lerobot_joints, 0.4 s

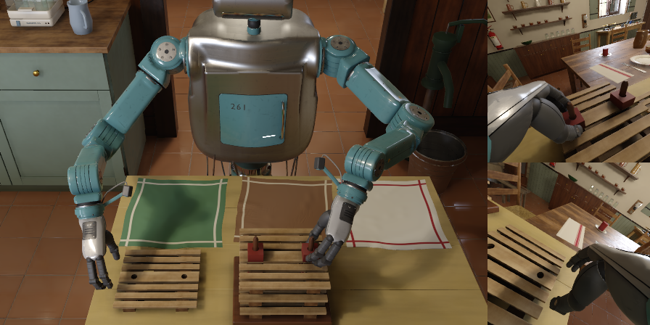R joints 50 38 -19 83 46 -73 18, 637 -337 849, 1 22 -98, 100 -6 0, 68, tips 15 6 124, 21 89 125, 4 89 125. L joints 83 36 -64 84 66 -57 54, 666 122 951, 0 -50 -87, -100 0 -1, 29, tips 16 -23 124, 21 -67 125, 5 -68 125. Torso joints 228. Base. Camera 1398 -28 1779, -78 0 -62, 0 100 0
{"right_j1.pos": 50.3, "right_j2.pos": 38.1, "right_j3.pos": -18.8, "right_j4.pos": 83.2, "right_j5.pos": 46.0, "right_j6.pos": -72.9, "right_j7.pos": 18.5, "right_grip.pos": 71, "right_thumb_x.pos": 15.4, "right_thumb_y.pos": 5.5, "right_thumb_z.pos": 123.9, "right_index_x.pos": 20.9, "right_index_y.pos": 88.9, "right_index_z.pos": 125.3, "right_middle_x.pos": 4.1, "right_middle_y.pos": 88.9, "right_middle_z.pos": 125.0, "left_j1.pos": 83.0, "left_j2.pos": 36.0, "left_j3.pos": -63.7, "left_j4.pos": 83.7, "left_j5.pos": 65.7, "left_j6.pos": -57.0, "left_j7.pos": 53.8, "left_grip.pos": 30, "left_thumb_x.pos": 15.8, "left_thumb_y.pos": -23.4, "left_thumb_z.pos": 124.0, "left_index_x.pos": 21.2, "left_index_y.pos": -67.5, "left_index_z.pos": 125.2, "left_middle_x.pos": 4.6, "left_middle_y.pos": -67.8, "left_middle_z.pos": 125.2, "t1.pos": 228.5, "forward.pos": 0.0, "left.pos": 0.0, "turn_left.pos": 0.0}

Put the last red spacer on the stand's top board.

{"right_j1.pos": 50.3, "right_j2.pos": 38.1, "right_j3.pos": -18.8, "right_j4.pos": 83.1, "right_j5.pos": 46.0, "right_j6.pos": -72.9, "right_j7.pos": 18.5, "right_grip.pos": 72, "right_thumb_x.pos": 15.6, "right_thumb_y.pos": 5.2, "right_thumb_z.pos": 123.9, "right_index_x.pos": 20.8, "right_index_y.pos": 89.1, "right_index_z.pos": 125.3, "right_middle_x.pos": 4.1, "right_middle_y.pos": 89.1, "right_middle_z.pos": 125.1, "left_j1.pos": 83.0, "left_j2.pos": 36.0, "left_j3.pos": -63.7, "left_j4.pos": 83.7, "left_j5.pos": 65.6, "left_j6.pos": -57.0, "left_j7.pos": 53.8, "left_grip.pos": 35, "left_thumb_x.pos": 15.7, "left_thumb_y.pos": -20.8, "left_thumb_z.pos": 124.3, "left_index_x.pos": 21.4, "left_index_y.pos": -70.1, "left_index_z.pos": 125.5, "left_middle_x.pos": 4.6, "left_middle_y.pos": -70.2, "left_middle_z.pos": 125.3, "t1.pos": 228.5, "forward.pos": 0.0, "left.pos": 0.0, "turn_left.pos": 0.0}
